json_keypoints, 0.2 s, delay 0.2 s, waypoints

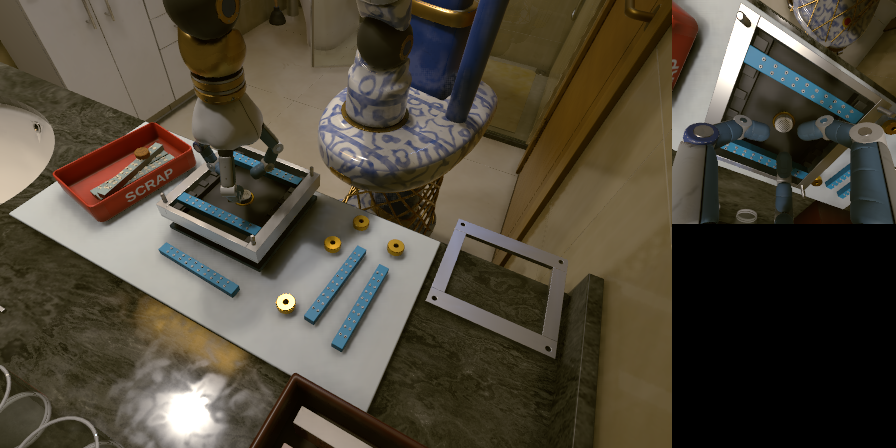R 492 52 82, 1 0 -100, -21 98 0, 34, tips 0 -25 132, 22 12 133, -22 13 133. Camera 722 414 481, -51 -39 -77, -65 76 4
{"arm": {"points": [490.9, 51.4, 201.7, 497.2, 25.5, 81.6, 486.0, 78.4, 81.8], "thumb": [0.0, -25.1, 132.1], "index": [21.7, 12.2, 132.9], "middle": [-21.8, 12.7, 132.8]}}

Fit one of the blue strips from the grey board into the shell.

{"arm": {"points": [490.3, 52.1, 213.7, 496.9, 25.4, 93.8, 486.3, 78.5, 93.6], "thumb": [0.0, -25.0, 132.1], "index": [22.0, 12.3, 133.1], "middle": [-21.7, 12.5, 132.4]}}
